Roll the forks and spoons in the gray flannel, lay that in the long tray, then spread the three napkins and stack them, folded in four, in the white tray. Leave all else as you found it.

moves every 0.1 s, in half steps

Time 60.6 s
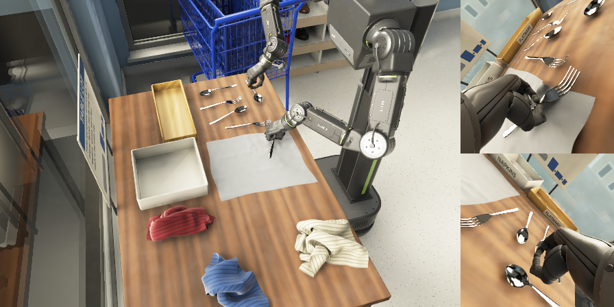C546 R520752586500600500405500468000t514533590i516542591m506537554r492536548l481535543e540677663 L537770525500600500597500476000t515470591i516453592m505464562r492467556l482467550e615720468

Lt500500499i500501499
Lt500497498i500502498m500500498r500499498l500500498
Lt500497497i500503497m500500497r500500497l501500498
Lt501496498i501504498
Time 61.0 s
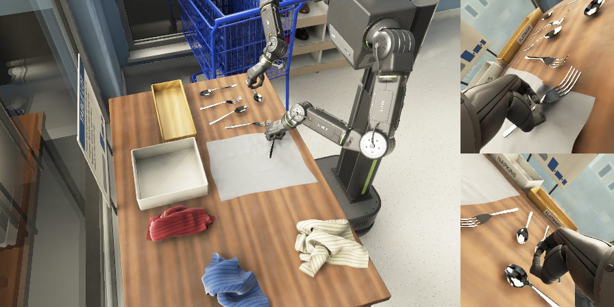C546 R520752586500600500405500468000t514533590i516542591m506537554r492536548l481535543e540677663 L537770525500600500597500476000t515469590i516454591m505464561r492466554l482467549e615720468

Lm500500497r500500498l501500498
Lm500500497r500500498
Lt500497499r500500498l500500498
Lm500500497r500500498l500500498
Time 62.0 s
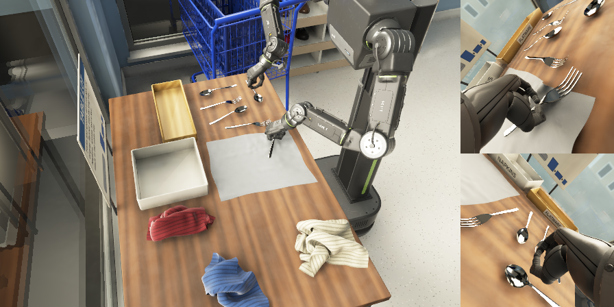C546 R520752586500600500405500468000t514533590i516542591m506537554r492536548l481535543e540677663 L537770525500600500597500476000t515469590i516455591m505463554r492466549l482466545e615720468

L502484501
L502480501
L502480501e490492491
L503480499e490492491
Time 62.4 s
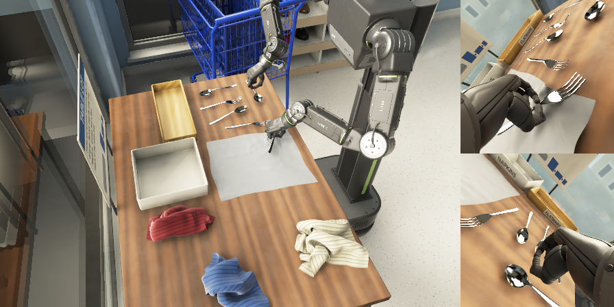C546 R520752586500600500405500468000t514533590i516542591m506537554r492536548l481535543e540677663 L537767525500600500597500476000t515469590i516455591m505463554r491466549l482466545e614720467

L503482499
L501484498
L500488500
L502492501
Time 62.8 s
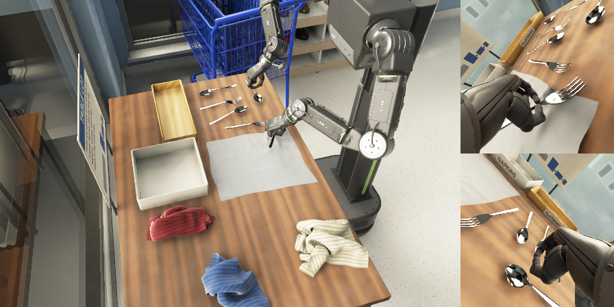C546 R520752586500600500405500468000t514533590i516542591m506537554r492536548l481535543e540677663 L537765525500600500597500476000t515469590i516455591m505463554r491466549l482466545e613719466

hold
hold
hold
L501498498
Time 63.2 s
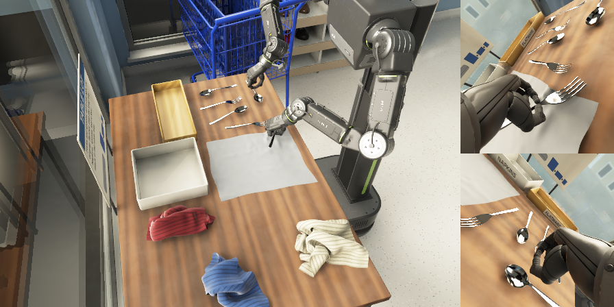C546 R520752586500600500405500468000t514533590i516542591m506537554r492536548l481535543e540677663 L537764525500600500597500476000t515469590i516455591m505463554r491466549l482466545e613719466

L501494496t501496499r500499499l500499499
L501490492
L502486488
L502484482500496500500
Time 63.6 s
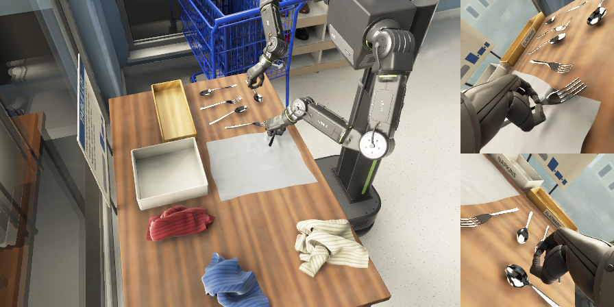C546 R520752586500600500405500468000t514533590i516542591m506537554r492536548l481535543e540677663 L537763524500600500597500476000t515469591i516455591m505463554r492465548l482465544e613718465

L502484475500490500500
L502488467500482500500
L501492460500474500500
L500496456500468500500
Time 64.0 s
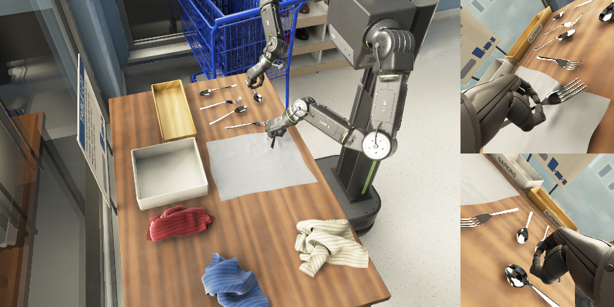C546 R520752586500600500405500468000t514533590i516542591m506537554r492536548l481535543e540677663 L537761519500600500599500485000t515469591i516455591m505463554r492465548l482465544e615717463

L501498452500464500500
L502500450500462500500
L500500449500462500500
L500502449498462499500
